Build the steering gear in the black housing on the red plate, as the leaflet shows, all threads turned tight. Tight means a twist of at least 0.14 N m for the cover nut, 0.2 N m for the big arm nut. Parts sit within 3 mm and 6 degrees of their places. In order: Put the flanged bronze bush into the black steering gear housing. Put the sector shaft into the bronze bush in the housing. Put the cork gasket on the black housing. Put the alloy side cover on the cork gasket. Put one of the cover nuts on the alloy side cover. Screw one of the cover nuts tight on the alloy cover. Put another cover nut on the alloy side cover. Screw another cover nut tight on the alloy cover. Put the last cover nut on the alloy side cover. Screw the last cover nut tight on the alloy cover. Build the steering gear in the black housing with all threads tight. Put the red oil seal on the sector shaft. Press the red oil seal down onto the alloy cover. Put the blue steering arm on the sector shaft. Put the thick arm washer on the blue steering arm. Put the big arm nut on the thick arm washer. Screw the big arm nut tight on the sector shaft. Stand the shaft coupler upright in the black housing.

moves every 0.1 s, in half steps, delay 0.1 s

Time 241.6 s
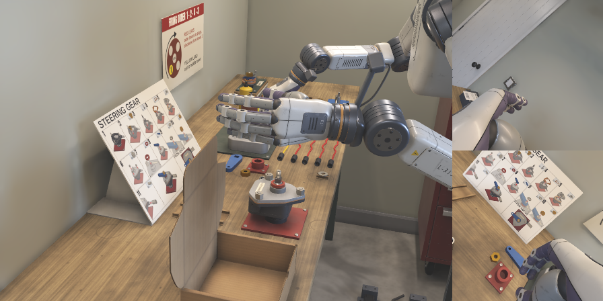C522 R541636638500600499400500506018t515530624i524563625m506563625r490540566l479539560e642589668 L509563462424497565565509576096t515512623i521394624m504394625r487393622l472396602e635604454

hold
hold
hold
hold
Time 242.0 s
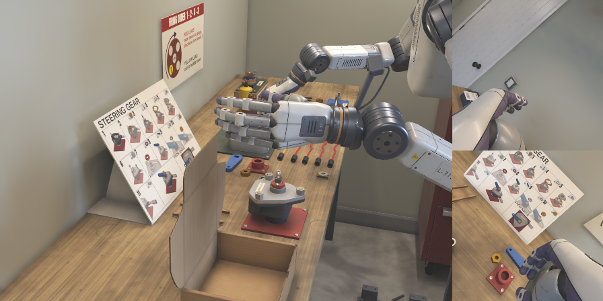C522 R541636636500600500400500506018t515530624i524563625m506563625r490540566l479539560e642589668 L509563460424497565565509575096t515512623i521394624m504394625r487393622l472396602e635604453

hold
hold
hold
R485510504503502507500t500491500i500509500m500509500
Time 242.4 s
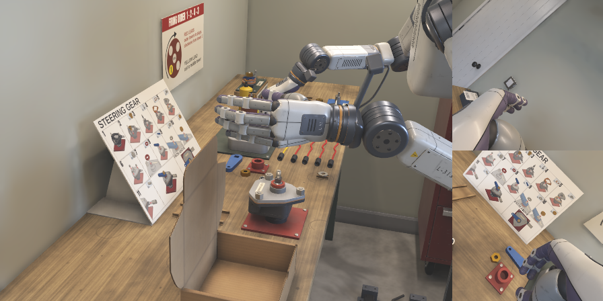C522 R541636637500600500400500506018t515530624i524563625m506563625r490540566l479539560e642589668 L509563460424497565565509575096t515512623i521394624m504394625r487393622l472396602e635604453

R467522511505504514500t500485500i500516500m500515500
R457532516508508523500i500514500
R454534516511510533500
R456536513510512534500
